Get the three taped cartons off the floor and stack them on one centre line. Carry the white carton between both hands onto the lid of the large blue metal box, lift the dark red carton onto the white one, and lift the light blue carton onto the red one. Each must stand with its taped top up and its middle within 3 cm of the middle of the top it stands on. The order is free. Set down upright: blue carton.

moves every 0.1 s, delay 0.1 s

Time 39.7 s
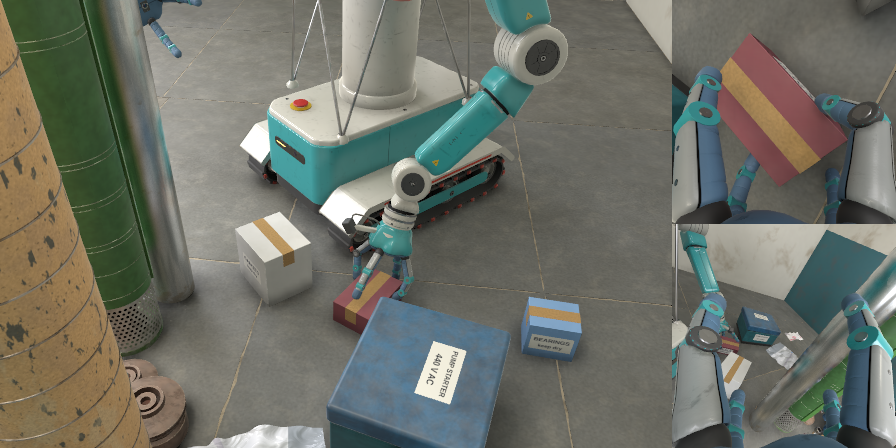C538 R419591523562507421423524442126t500427623i572500623m500572623r428500623e431594622 L521694457474591468419497558073t500545623i576500622m500459623r424500622e580591490

L544499507500495500500e517488523
L543499506500495500500e515488517
L540499505500496500500e513489513
L531499505500497500500
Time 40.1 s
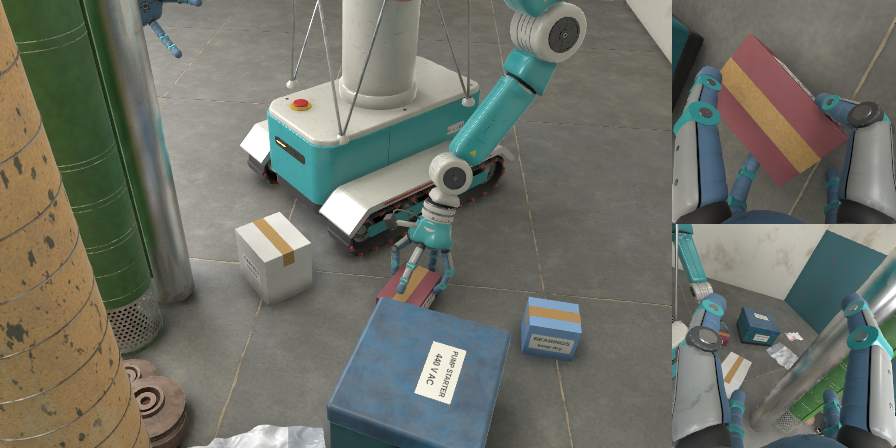C538 R419590523561507421423524442126t500427623i572500623m500572623r428500623e431594622 L540694460476591467415497553073t500545623i576500622m500459623r424500622e588585499

L521499503500498500500
L511499502
L504499500500499500500
hold
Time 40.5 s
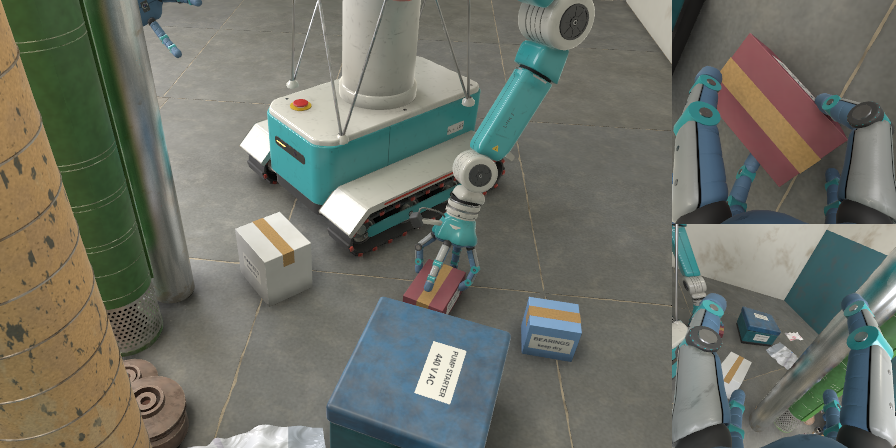C538 R419590523561507421423524442126t500427623i572500623m500572623r428500623e431594622 L550694462477591466414498551073t500545623i576500622m500459623r424500622e591582502

hold
Lt500486499
Lt500492501i499500500m500514499r501500500
Lt500506503i498500500m500497503r502500500
Lt500517502i498500501m500480503r503500501
